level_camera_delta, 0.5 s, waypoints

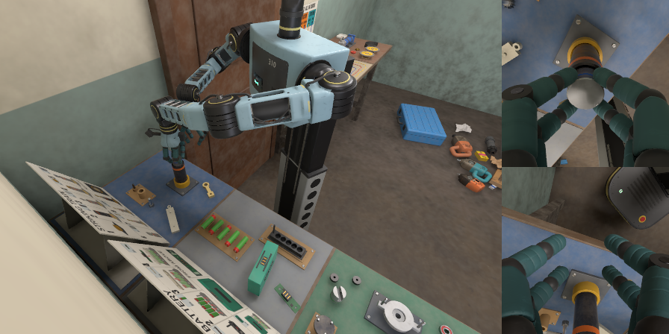R -231 691 898, 0 100 0, 96 0 -27, 36, tips 19 -26 131, 19 26 131, -19 26 131, -19 -26 131. L -275 663 740, 1 100 0, 10 0 100, 13, tips 19 15 131, 19 -15 131, -19 -16 131, -19 16 131. Base. Camera 1675, 1 69 72, 100 -2 0

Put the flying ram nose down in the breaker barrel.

R500500500499500500501t500501500i500500500m500499500r500500500 L500510500500500500487t499489496i501517492m501518492r501483492 B500500500
